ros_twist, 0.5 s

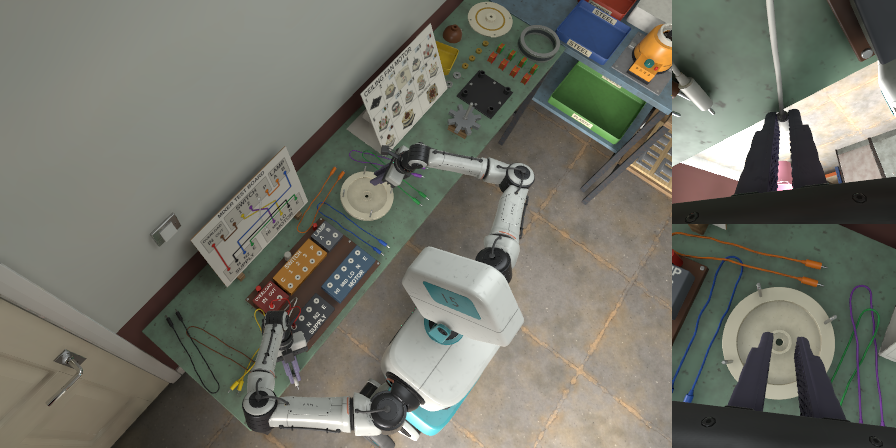R 521 -378 170, 41 11 -91, 26 -97 0, 23. L 318 287 17, -48 27 -84, -48 -87 -1, 11. Base. Camera 138 430 1825, 21 -33 -92, -77 -63 5

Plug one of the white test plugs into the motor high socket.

right_twist: {linear: {x: 0.000, y: 0.000, z: 0.000}, angular: {x: 0.00, y: 0.00, z: 0.00}}
right_gripper: {position: 0.023}
left_twist: {linear: {x: 0.023, y: -0.020, z: 0.068}, angular: {x: 0.00, y: -0.14, z: 0.02}}
left_gripper: {position: 0.000}
cmd_vel: {linear: {x: 0.000, y: 0.000}, angular: {z: 0.000}}
